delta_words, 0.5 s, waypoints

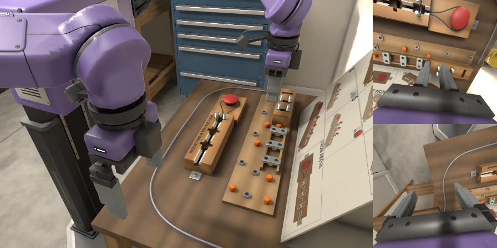R -92 322 285, 0 100 0, 42 0 91, 94. L 200 372 605, 0 100 0, 38 0 92, 28. Base. Camera 472, -3 60 80, 100 5 0

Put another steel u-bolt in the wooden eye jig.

R left 1 L right 35 down 5 away 3 tipaway 0 B500500500
